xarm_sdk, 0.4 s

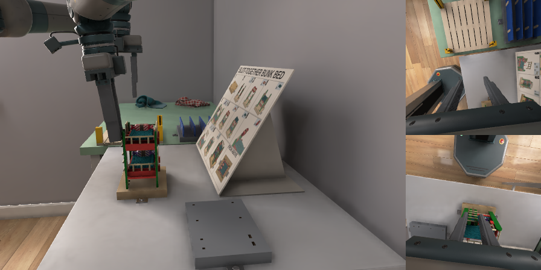R 429 8 931, 12 0 -99, 0 100 0, 32. L 412 300 986, 0 0 -100, 100 0 0, 60. Base. Camera 527 -668 1085, 13 96 -23, 99 -13 0
right.set_servo_cartesian([428.6, 7.7, 930.5, -179.8, 7.2, -179.9])
right.set_gripper_position(214)
left.set_servo_cartesian([411.7, 300.3, 986.4, -180.0, 0.0, 89.8])
left.set_gripper_position(401)
base.move(0.0, 0.0, 0.0)

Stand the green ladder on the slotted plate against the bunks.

right.set_servo_cartesian([431.6, 7.1, 926.5, -179.8, 7.2, -179.9])
right.set_gripper_position(181)
left.set_servo_cartesian([411.6, 300.4, 986.4, -180.0, -0.1, 89.8])
base.move(0.1, 0.0, 0.0)
